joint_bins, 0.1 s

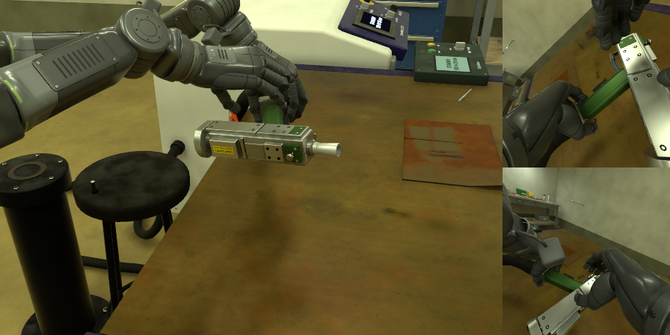R joints 112 -4 -90 68 -123 44 -103, 621 241 246, 18 50 -85, 89 28 36, 55, tips 15 11 124, 21 82 125, 4 82 125, -12 82 121, -28 84 110. L joints 82 53 -48 89 57 -83 31, 625 358 163, 1 0 -100, -100 -9 -1, 38, tips 15 -18 125, 21 -67 125, 5 -75 125, -12 -64 122, -27 -66 109. Torso joints 168. Camera 827 -523 572, -24 84 -50, 97 26 -3

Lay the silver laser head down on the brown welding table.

129 137 128 138 128 129 129 148 128 128 128 128 128 128 128 128 128 128 128 128 128 128 128 127 131 130 125 131 130 122 63 128 128 128 128 128 128 128 128 128 128 128 128 128 128 128 128
